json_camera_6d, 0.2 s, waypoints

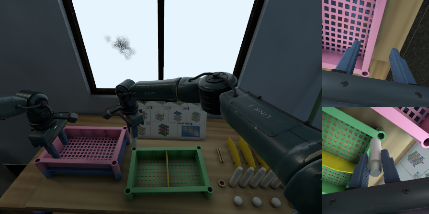R -118 109 655, -1 80 59, -67 -44 59, 22. L -366 151 564, 0 80 60, -2 60 -80, 50. Base. Head -22 37. Camera 673, 0 -80 -60
{"right": {"position": [-0.118, 0.109, 0.655], "rotation": [-0.738, 0.397, -0.545, -0.674, -0.441, 0.592], "gripper": 0.022}, "left": {"position": [-0.366, 0.151, 0.564], "rotation": [1.000, 0.013, -0.016, -0.020, 0.599, -0.800], "gripper": 0.050}, "base": [0.000, 0.000, 0.000], "head": [-0.376, 0.640]}

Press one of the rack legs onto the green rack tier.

{"right": {"position": [-0.119, 0.108, 0.656], "rotation": [-0.738, 0.398, -0.545, -0.675, -0.445, 0.589], "gripper": 0.000}, "left": {"position": [-0.366, 0.151, 0.564], "rotation": [1.000, 0.013, -0.016, -0.020, 0.599, -0.800], "gripper": 0.050}, "base": [0.000, 0.000, 0.000], "head": [-0.376, 0.640]}
